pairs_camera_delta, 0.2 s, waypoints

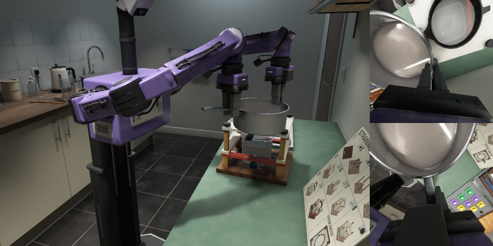R 147 -35 874, 4 95 30, 58 22 -79, 23. L 334 -81 994, 3 95 30, 83 -20 53, 10. Base. Camera 578, -2 -95 -32

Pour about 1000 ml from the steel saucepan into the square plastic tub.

R: position x=-55 y=+39 z=-75 rotation rx=+0.0 ry=-0.1 rz=+0.2 grip=-23 | L: position x=-62 y=+35 z=-62 rotation rx=+0.0 ry=-0.4 rz=-0.4 grip=-10 | base forward=+0 left=+0 turn_left=+0.0
